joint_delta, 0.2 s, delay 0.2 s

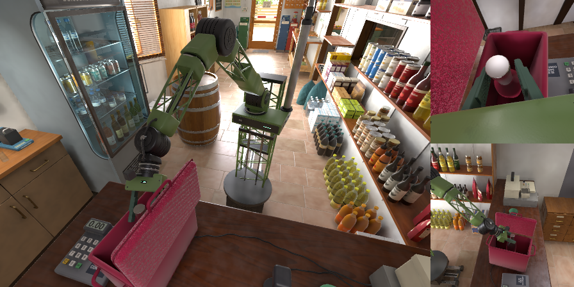R joints 2 47 82 -93 -22 -103, 1155 46 269, 72 34 -60, 43 -91 0, 48. Torso joints 858. Base. Camera 1316 396 796, -69 -40 -61, -50 87 -1

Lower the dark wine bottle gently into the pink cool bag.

R504486519511497485519 B500500500
